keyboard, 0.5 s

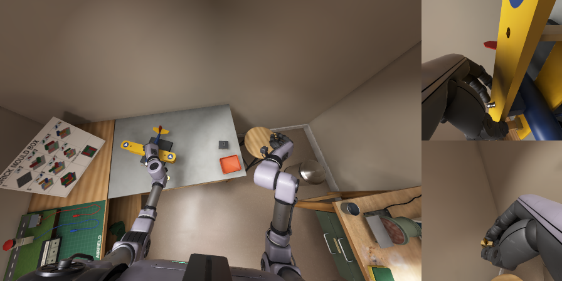R 288 573 245, -1 56 83, 97 -20 14, 1, tips 15 36 124, 21 51 125, 5 52 125, -11 45 120, -28 49 110. L -393 838 258, -76 62 20, -19 9 -98, 45, tips 15 -14 124, 24 -81 126, 5 -66 123, -12 -43 56, -28 -40 51. Base. Camera 984, 0 93 36, 100 0 0

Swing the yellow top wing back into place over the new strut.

R> x1 L> d16 r50 s25 k5 e1 l6 z25 thumb 0 9 0 index 1 -10 0 middle 0 -21 2 ring 0 3 8 little 0 1 6
